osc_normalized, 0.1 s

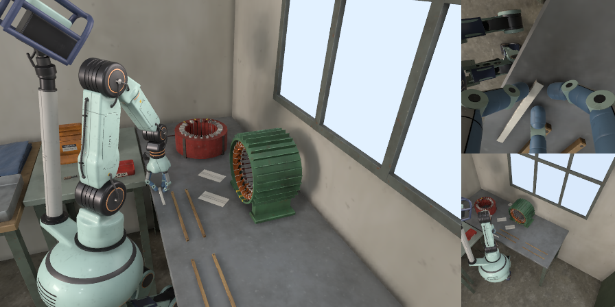R 248 45 14, -3 -5 -100, 84 -55 0, 25, tips 0 -20 146, 17 11 145, -18 10 147. Base. Camera -467 -828 810, 70 51 -50, 60 -80 2

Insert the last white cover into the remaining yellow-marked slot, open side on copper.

[0.000, 0.000, 0.000, 0.000, 0.000, 0.000, 0.73, 0.000, 0.000, 0.000, 0.000, 0.000, 0.000, 0.000, 0.000, 0.000, 0.000, 0.000, 0.000]
